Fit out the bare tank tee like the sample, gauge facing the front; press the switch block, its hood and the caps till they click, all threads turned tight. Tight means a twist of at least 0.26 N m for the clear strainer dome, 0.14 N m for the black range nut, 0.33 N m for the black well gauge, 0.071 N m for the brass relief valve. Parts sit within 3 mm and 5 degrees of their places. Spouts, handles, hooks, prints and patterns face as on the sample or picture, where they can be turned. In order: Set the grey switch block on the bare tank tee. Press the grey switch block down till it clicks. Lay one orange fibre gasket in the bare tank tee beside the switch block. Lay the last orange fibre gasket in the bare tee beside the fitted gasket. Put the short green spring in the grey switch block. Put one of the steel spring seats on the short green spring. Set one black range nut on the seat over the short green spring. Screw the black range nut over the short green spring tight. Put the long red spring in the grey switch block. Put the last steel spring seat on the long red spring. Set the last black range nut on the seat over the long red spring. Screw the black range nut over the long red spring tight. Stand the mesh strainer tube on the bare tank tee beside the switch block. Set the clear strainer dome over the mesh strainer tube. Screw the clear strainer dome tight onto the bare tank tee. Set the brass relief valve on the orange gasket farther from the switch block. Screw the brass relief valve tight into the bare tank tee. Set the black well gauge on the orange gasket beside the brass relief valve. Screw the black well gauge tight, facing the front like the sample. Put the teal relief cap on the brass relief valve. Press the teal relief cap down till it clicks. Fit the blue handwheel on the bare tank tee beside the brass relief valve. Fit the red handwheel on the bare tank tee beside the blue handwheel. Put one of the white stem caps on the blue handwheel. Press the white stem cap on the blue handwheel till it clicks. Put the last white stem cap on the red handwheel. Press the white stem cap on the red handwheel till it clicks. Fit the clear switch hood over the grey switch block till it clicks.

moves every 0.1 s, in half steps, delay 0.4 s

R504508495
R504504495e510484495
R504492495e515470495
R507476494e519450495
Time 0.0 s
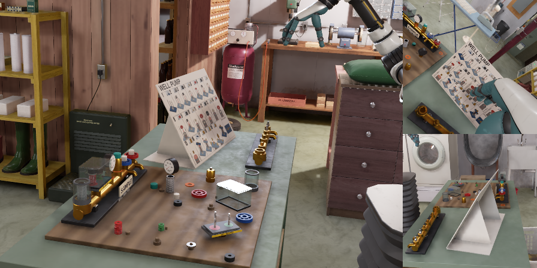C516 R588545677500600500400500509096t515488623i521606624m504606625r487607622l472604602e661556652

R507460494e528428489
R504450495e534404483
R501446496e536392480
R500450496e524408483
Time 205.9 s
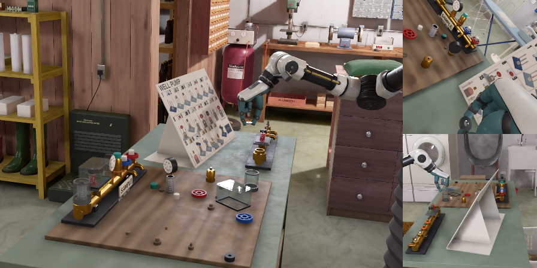C516 R549611670500600500402500479007t516531624i516561625m507545563r490543556l478541551e647583667

hold
hold
hold
hold
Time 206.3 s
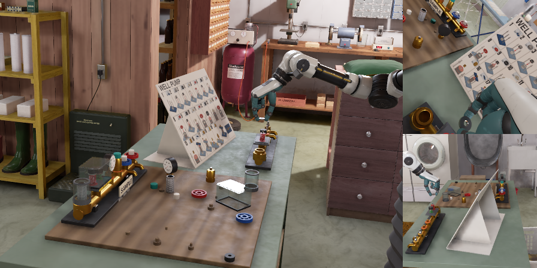C516 R559611682500600500401500486007t517531624i516560625m507545563r490543556l478541551e659584674

hold
hold
hold
hold
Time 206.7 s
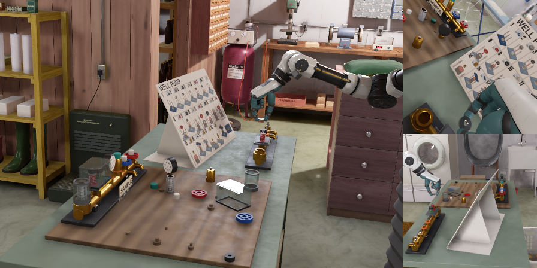C516 R558611682500600500401500486007t517531624i516561625m507545563r490543556l478541551e659583674

R509514505
R516526515500502500500
R518536515
R512534509
R506524502
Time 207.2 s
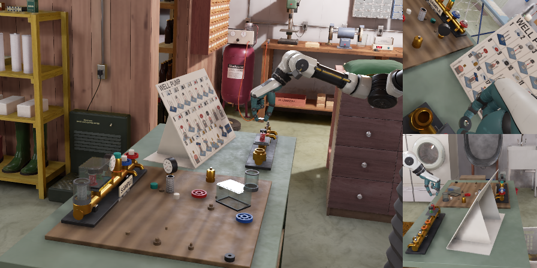C516 R558611682500600500401500486007t517531624i516561625m507545563r490543556l478541551e659583674

hold
hold
hold
R501502498502502501500t500514496
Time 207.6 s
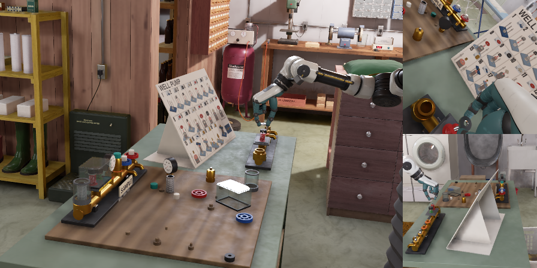C516 R561617685500600500401500487007t517531624i516561625m507545563r490543556l478541551e663583676

R499506497
R499508497
R501510498
R501510498
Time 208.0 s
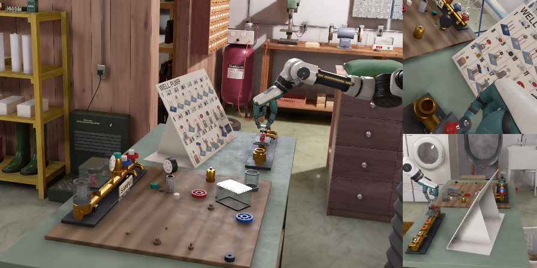C516 R561618685500600500401500487007t517531624i516561625m507545563r490543556l478541551e663583676

R501512498
R499512497
R501512498
R501510498
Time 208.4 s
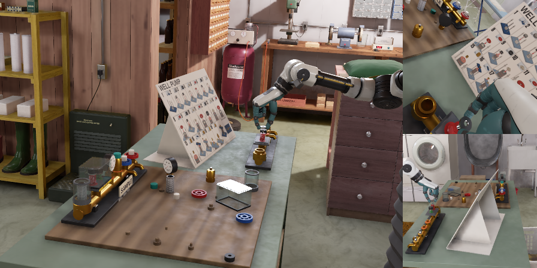C516 R561619685500600501401500488007t515531624i516561625m507545563r490543556l478541551e663584675

R501510498
R501510498
R501510498
R501510498
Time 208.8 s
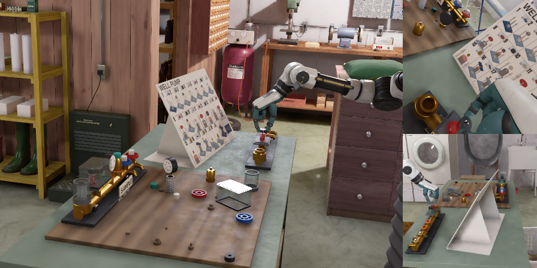C516 R561621685500600500401500488007t515531624i516561625m507545563r490543556l478541551e663585674

hold
Rt502515496i501487496
hold
hold
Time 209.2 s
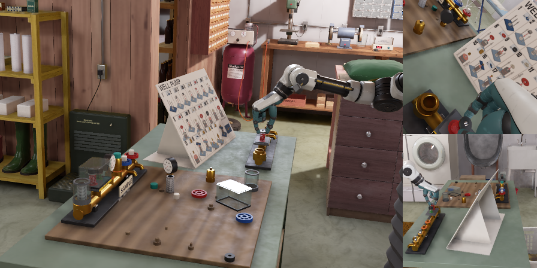C516 R561623685500600500401500488007t515531624i516561625m507545563r490543556l478541551e663586673

Rt501507498i501493498
Rt500499500i501499500
Rt499497500i500502500
Rt499496500i500504500
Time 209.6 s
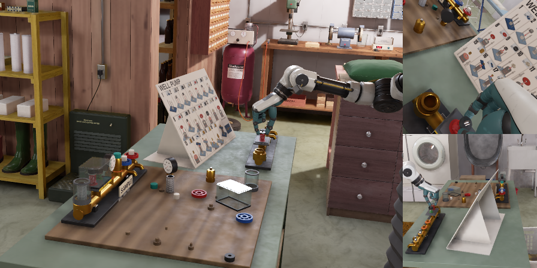C516 R561624685500600500401500488006t516531624i515561626m507545563r490543556l478541551e663587673

Rt500492500i500509499m500500502r500499502l500499501
Rt500494500m500497504r500497503l501497503
Rt500497500i500505500m500499509r500498506l501498505
Rm500499507r500499504
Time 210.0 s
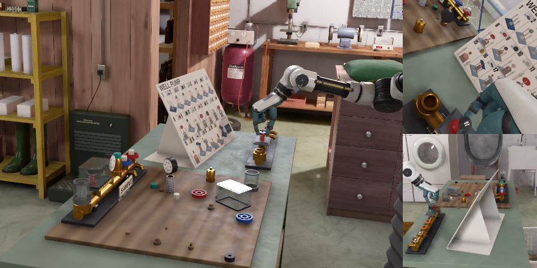C516 R561624685500600501401500488009t516529624i516562626m507545563r490543556l478541551e663587673

R501492496m500501506l500500502
R500474496m500501503r500500502l500500502
R496458481500496500500
R489450457500486500500m500500501r500500502
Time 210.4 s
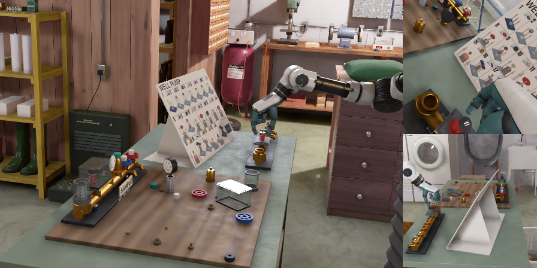C516 R561624685500600501401500488018t515523624i516570625m507543566r490541558l478539553e663587673

R481458428500476500500r500500502l501500502
R472478401500470500500r500500502
R467496386500468500500r500500502
R466502382501468498500r500500502l500500501
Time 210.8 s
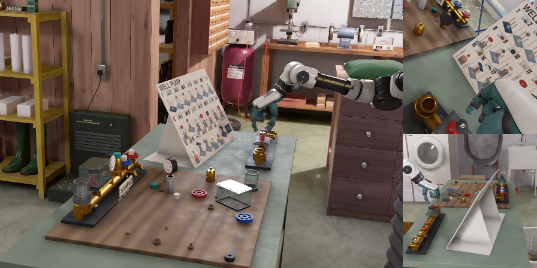C516 R561620684500600501401500487019t515523624i516571626m507544573r490541563l478539557e663585674

R466500384501466498500m500500501
R469500387500466500500
R469502385498466499500
R469502385498468499500
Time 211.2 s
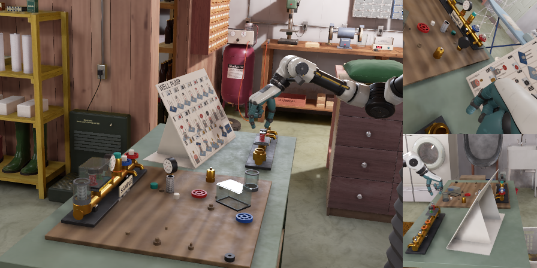C516 R556614667500600500405500469019t515523624i516571626m507543574r490541565l479539559e654592666

R468500384500468500500
R469500385500468500500
R473500397500472500500
R479500417500476500500
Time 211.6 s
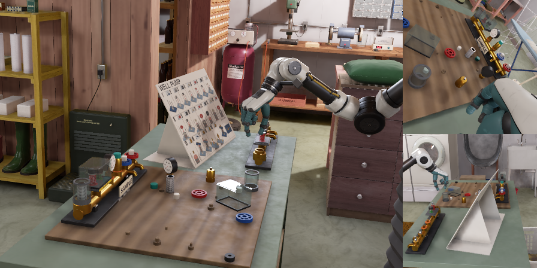C516 R549614644500600500415500447019t515523624i516571626m507543574r490541566l479539560e640600647

R487500446500484500500
hold
R500502494
R503502499
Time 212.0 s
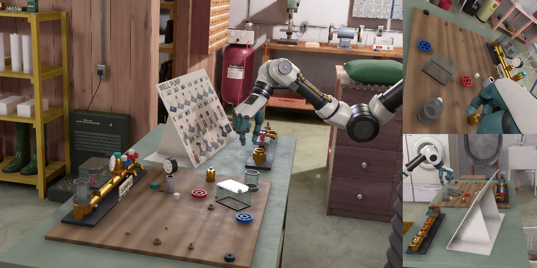C516 R542614621501600500429500430019t515523624i516571626m507543574r490541566l479539560e628600627

hold
hold
hold
hold
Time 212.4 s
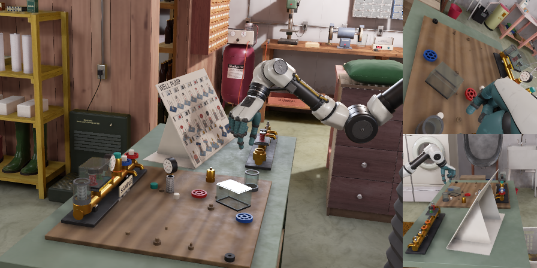C516 R540614615501600500434500425019t515523624i516571626m507543574r490541566l479539560e625599621

R503502497
hold
hold
hold
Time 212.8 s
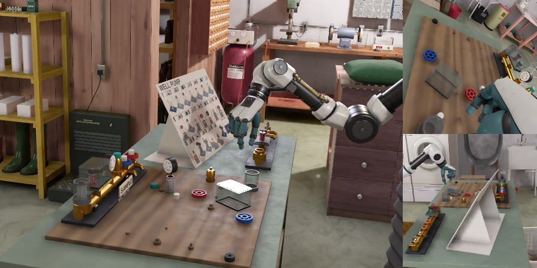C516 R540614615501600500434500425019t515523624i516571626m507543574r490541566l479539560e625599621

B501501503
B503505514
B506512528
B509518542
B512522554
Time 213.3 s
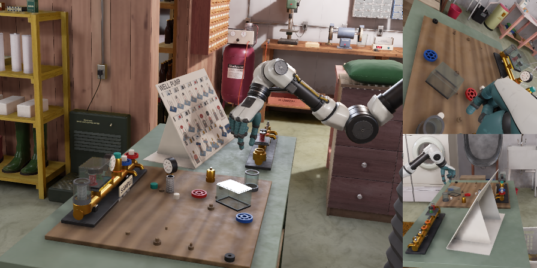C516 R541614614501600500434500425019t515523624i516571626m507543574r490541566l479539560e625599621

B514526563
B514528568
B515529572
B514529571
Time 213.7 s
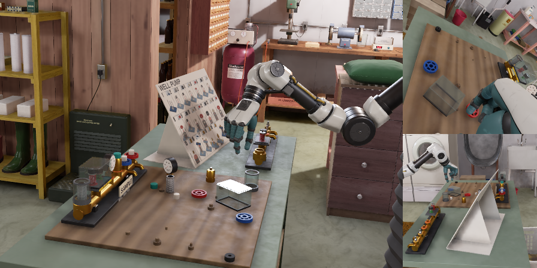C516 R535614599500600500440500420019t515523624i516571626m507543574r490541566l479539560e619599612

B514528567
B512525560
B510520550
B508515539
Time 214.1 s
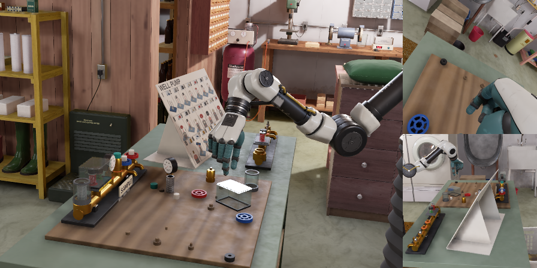C516 R524614555501600500457501410019t515523624i516571626m507543574r490541566l479539560e604599585

B505509524
B502504509
hold
hold
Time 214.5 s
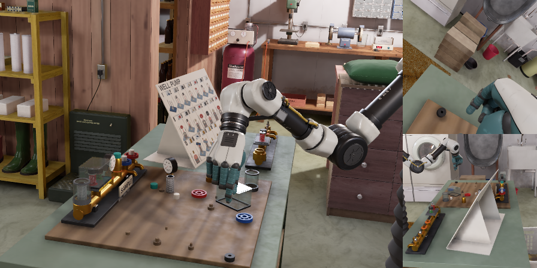C516 R524614515501600501475501403019t515523624i516571626m507543574r490541566l479539560e597599560

hold
hold
hold
hold
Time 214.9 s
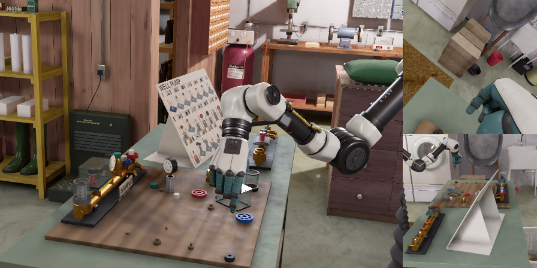C516 R525614506501600501479501402019t515523624i516571626m507543574r490541566l479539560e595600554

hold
hold
R503520499t500501500i500498500
R503542499
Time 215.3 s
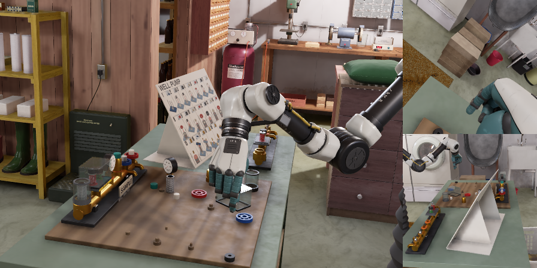C516 R525614506501600500479500402019t515523624i516571626m507543574r490541566l479539560e595599554

R501566496
R501578498499500502500i499500500
R501586498
R501580498
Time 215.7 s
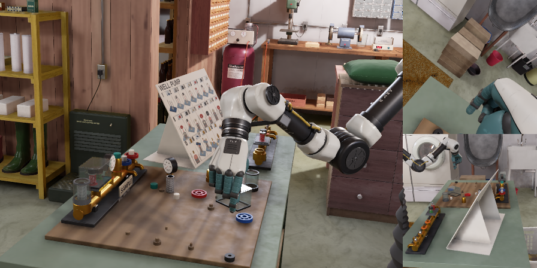C516 R525615506501600500479500402018t515523624i516571626m507543574r490541566l479539560e596600554

R503568499
R503550499
R503528499
hold
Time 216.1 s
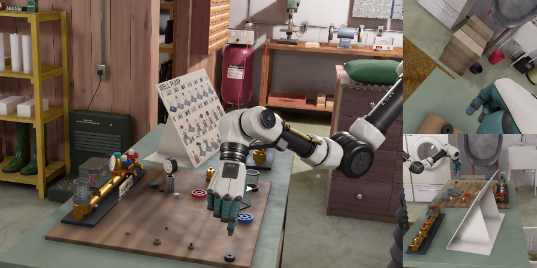C516 R524630506500600500479500402017t515524624i515570626m507543574r490541566l479539560e599603555

hold
hold
hold
R501510498
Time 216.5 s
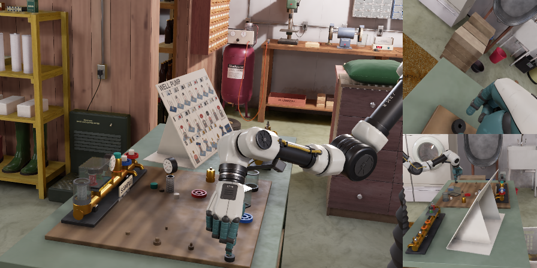C516 R524641506500600500479500402017t515524624i515570626m507543575r490541566l479539560e601604555

R501520498
R501526498
R501524498
R503514499
R503506499
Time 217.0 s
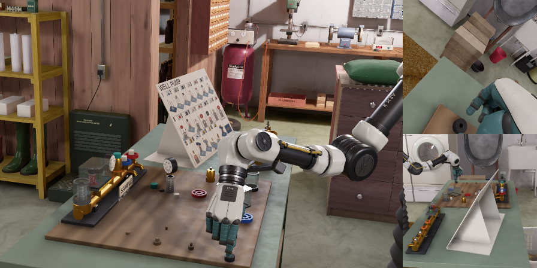C516 R524642506500600500479500402017t515524624i515570626m507543574r490541566l479539560e601604555

hold
hold
hold
Rt499505500i500494500
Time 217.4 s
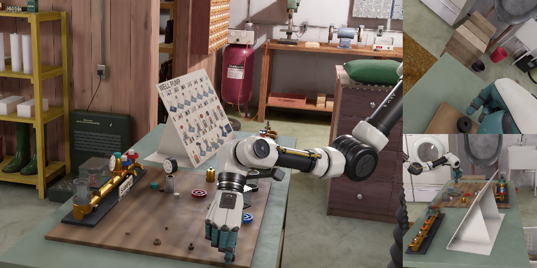C516 R524646506500600500479500402017t515524624i515570626m507543574r490541566l479539560e601604554

hold
Rt500505500i501493500
Rt500505500i501493500
Rt500504500i500493500
Rt500503499i500495499
Rt501510497i501490496m500500497r500500498l500501498
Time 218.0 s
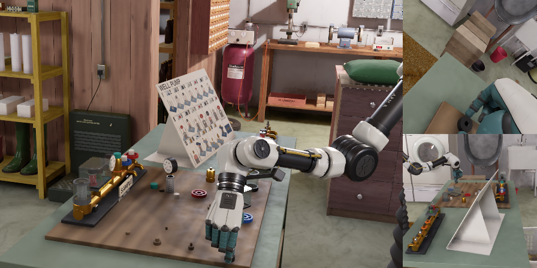C516 R524646506500600500479500402011t515528624i515565626m507543575r490541566l479539560e602604554

R500500500t502516495i503484494r500500497l501500497
R502488501t502517494i503483493m500500497l501500497
R502470501t502518495i503482494m500500497r500500497l501501497
R503452499m500500497r500500497l501500498
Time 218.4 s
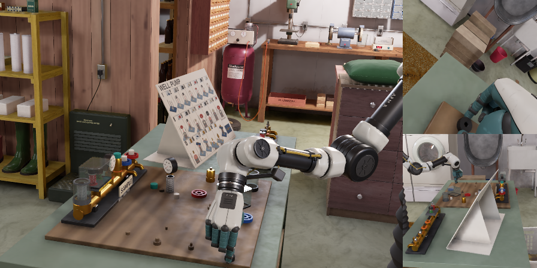C516 R524646506500600500479500402009t515529625i515562626m507543575r490541566l479539559e602604554

R501436503t502518495i503483494m500500497l500500498
R498426516500492500500m500500497r500500497l500500498
R494422536500486500500
R491434563500478500500m500500497r500501497l500501498
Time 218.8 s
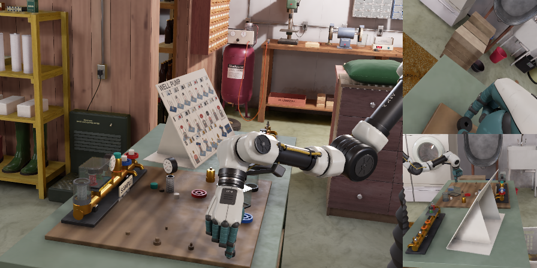C516 R524642506500600500479500402007t515530624i515561626m507544570r490540562l479540556e601604555

R486452585500476500500
R485464595500474500500m500500497r500501498l500501498
R485466595500474500500
R485466595500474500500
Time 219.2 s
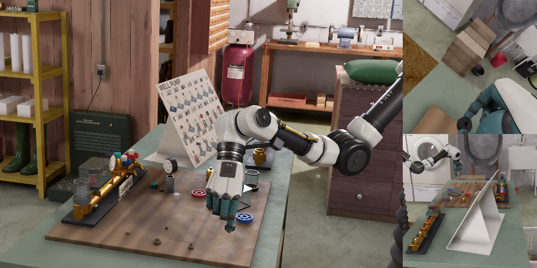C516 R523627511500600500485500401007t515530624i516561626m507544567r490540559l479540553e597602557

R485466595500474500500m500501498r499501499l500501499
R485466593500474500500
R487468589500476500500
R489474573500480500500
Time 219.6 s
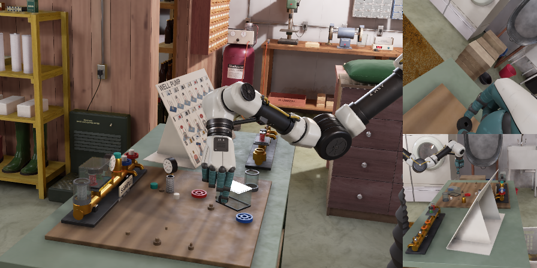C516 R520619530499600500503500400007t515530624i516561626m507544564r490541557l478541551e590596572

R492482553501484498500
R497490529
hold
hold
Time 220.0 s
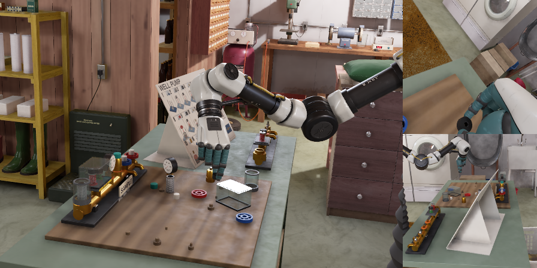C516 R516612548499600499520500402007t515530624i516561626m507545562r490542556l478542551e584587584

hold
B500499497
B500496489
B500492477
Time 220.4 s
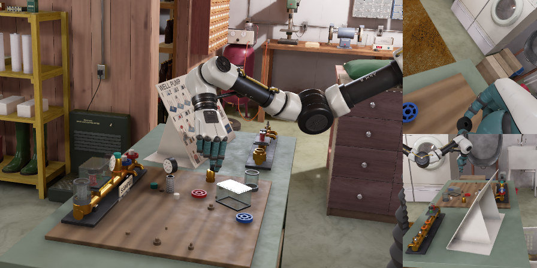C516 R515611554500600500526500403007t515530624i516561626m507545562r490542556l478542551e582583587

B500488465
B500484454
B500481444
B500478437
B500476430
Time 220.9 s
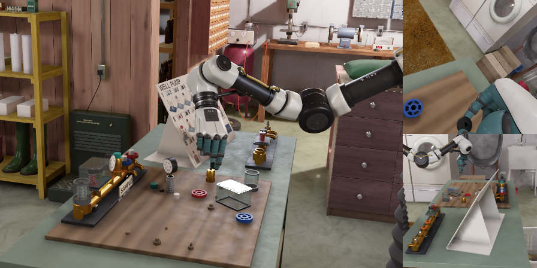C516 R516610558500600500523500403007t515530624i516561626m507545562r490542556l478542551e583583592

B500475426
B500474423
B499474424
B499475427
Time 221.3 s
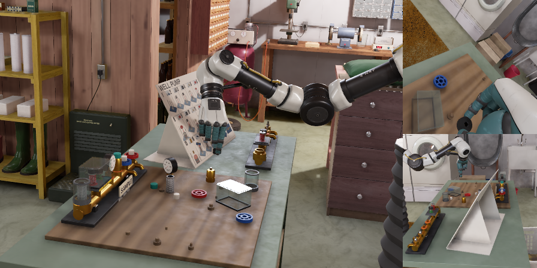C516 R519611593500600500506500400007t515530624i516561626m507545562r490542556l478542551e590583613

B500477431
B500479437
B500481445
B500484455
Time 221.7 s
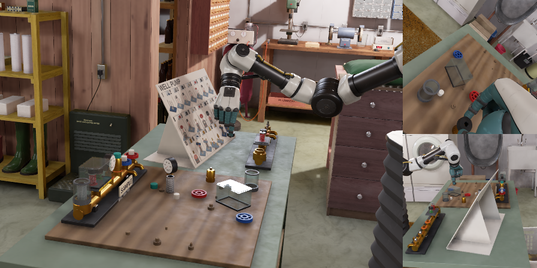C516 R530611632500600500486500401007t515530624i516561626m507545562r490542556l478542551e606583640

Rt503518494r500501499 B500488465
B500492476
B500496488
hold
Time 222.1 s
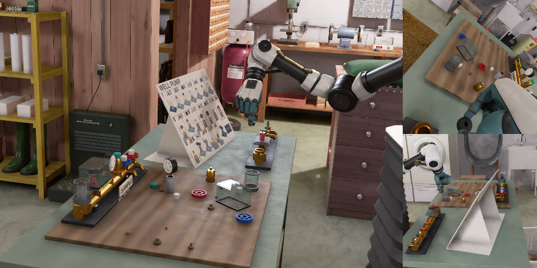C516 R551611671500600500464500407007t515530624i516561626m507545562r490542556l478542551e624583659

hold
hold
hold
hold
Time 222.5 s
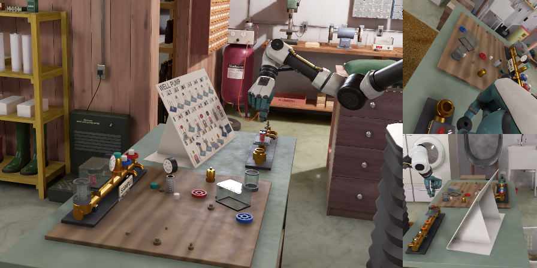C516 R561611684500600500457500410007t515530624i516561626m507545562r490543556l478542550e633583666

R504506501500494500500
R506512502500488500500
R506518502500482500500
R505522504500480500500
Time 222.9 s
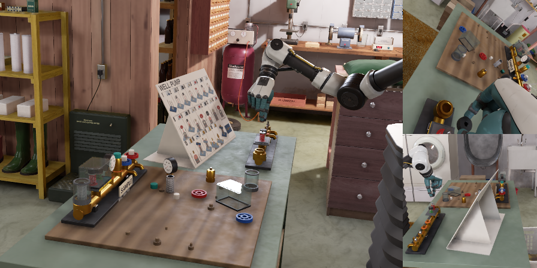C516 R560611683500600500457500410007t515530624i516561626m507545562r490543556l478542550e633583666

R504522501500484500500
R504520501502490501500
R503514499502494501500
hold
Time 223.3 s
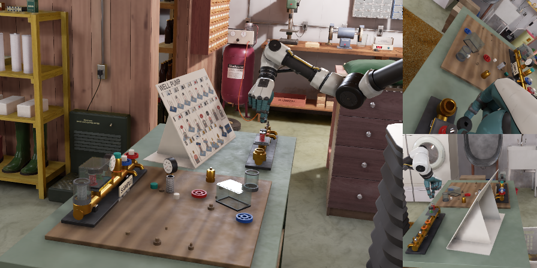C516 R561613684500600500464500407007t515530624i516561626m507545562r490543556l478542550e631582665

hold
hold
R501502496
R500504496
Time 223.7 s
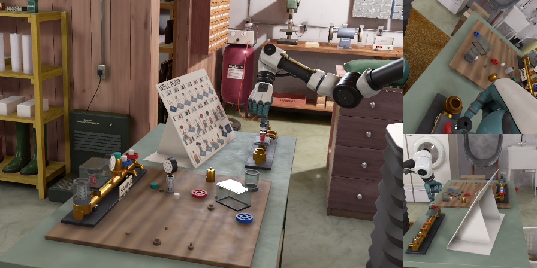C516 R561616685500600500471500404007t515530624i516561626m507545562r490543556l478542550e628582664

R500508494
R501510496
R501512496
R501514498
R501514498
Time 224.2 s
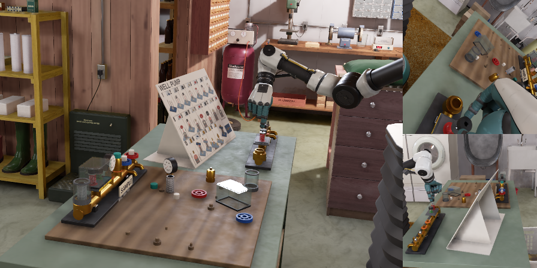C516 R561617685500600500472500404007t515530624i516561626m507545562r490543556l478542550e628582663

R503512499
R503508497
hold
hold
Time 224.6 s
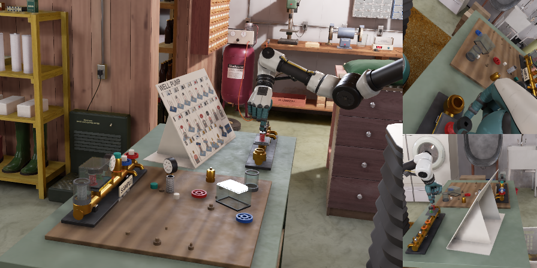C516 R561620685500600500472500404007t515530624i516561626m507545562r490543556l478542550e628582663

R500506500501540498500t503528489i505474488m500500501r500500501l500500501
R502506501501582498500t505538482i508464480
R504504500500604500500t504539481i508463479
R503504499499606502500
